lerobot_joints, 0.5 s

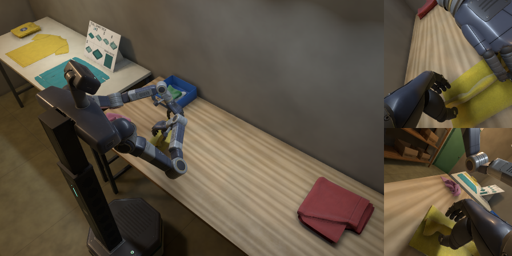R joints 46 48 -80 90 92 -78 -68, 400 -49 862, -5 20 -98, -22 95 21, 46, tips 15 16 125, 21 78 125, 4 78 125, -12 78 122, -28 79 109. L joints 5 60 -54 56 61 -79 -40, 561 -12 864, -4 20 -98, -22 95 20, 49, tips 15 -14 125, 21 -78 126, 4 -78 126, -12 -78 122, -28 -79 109. Torso joints 574. Base. Camera -460 -1228 2305, 50 52 -69, 68 -73 -6
{"right_j1.pos": 46.5, "right_j2.pos": 47.9, "right_j3.pos": -79.8, "right_j4.pos": 89.9, "right_j5.pos": 92.4, "right_j6.pos": -77.7, "right_j7.pos": -68.5, "right_grip.pos": 48, "right_thumb_x.pos": 15.2, "right_thumb_y.pos": 16.1, "right_thumb_z.pos": 124.8, "right_index_x.pos": 21.0, "right_index_y.pos": 77.6, "right_index_z.pos": 125.5, "right_middle_x.pos": 4.0, "right_middle_y.pos": 77.6, "right_middle_z.pos": 125.3, "right_ring_x.pos": -12.5, "right_ring_y.pos": 78.3, "right_ring_z.pos": 121.7, "right_little_x.pos": -28.0, "right_little_y.pos": 79.1, "right_little_z.pos": 109.4, "left_j1.pos": 5.4, "left_j2.pos": 59.9, "left_j3.pos": -54.1, "left_j4.pos": 56.4, "left_j5.pos": 61.0, "left_j6.pos": -78.5, "left_j7.pos": -40.1, "left_grip.pos": 51, "left_thumb_x.pos": 15.2, "left_thumb_y.pos": -14.3, "left_thumb_z.pos": 124.6, "left_index_x.pos": 21.2, "left_index_y.pos": -77.6, "left_index_z.pos": 125.7, "left_middle_x.pos": 4.1, "left_middle_y.pos": -78.1, "left_middle_z.pos": 125.6, "left_ring_x.pos": -12.5, "left_ring_y.pos": -78.0, "left_ring_z.pos": 122.0, "left_little_x.pos": -27.7, "left_little_y.pos": -79.1, "left_little_z.pos": 108.8, "t1.pos": 573.6, "forward.pos": 0.0, "left.pos": 0.0, "turn_left.pos": 0.0}

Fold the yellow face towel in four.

{"right_j1.pos": 40.0, "right_j2.pos": 52.0, "right_j3.pos": -84.5, "right_j4.pos": 91.1, "right_j5.pos": 83.1, "right_j6.pos": -74.1, "right_j7.pos": -58.7, "right_grip.pos": 44, "right_thumb_x.pos": 14.7, "right_thumb_y.pos": 17.8, "right_thumb_z.pos": 123.9, "right_index_x.pos": 21.0, "right_index_y.pos": 75.8, "right_index_z.pos": 125.0, "right_middle_x.pos": 4.0, "right_middle_y.pos": 75.7, "right_middle_z.pos": 124.8, "right_ring_x.pos": -12.5, "right_ring_y.pos": 77.6, "right_ring_z.pos": 121.7, "right_little_x.pos": -28.1, "right_little_y.pos": 78.8, "right_little_z.pos": 109.5, "left_j1.pos": 12.2, "left_j2.pos": 51.4, "left_j3.pos": -51.1, "left_j4.pos": 60.9, "left_j5.pos": 64.2, "left_j6.pos": -72.2, "left_j7.pos": -48.5, "left_grip.pos": 44, "left_thumb_x.pos": 15.2, "left_thumb_y.pos": -16.8, "left_thumb_z.pos": 124.1, "left_index_x.pos": 21.1, "left_index_y.pos": -76.3, "left_index_z.pos": 125.2, "left_middle_x.pos": 4.1, "left_middle_y.pos": -75.6, "left_middle_z.pos": 125.4, "left_ring_x.pos": -12.5, "left_ring_y.pos": -76.2, "left_ring_z.pos": 122.0, "left_little_x.pos": -27.6, "left_little_y.pos": -78.2, "left_little_z.pos": 109.1, "t1.pos": 573.4, "forward.pos": 0.0, "left.pos": -0.1, "turn_left.pos": 0.0}
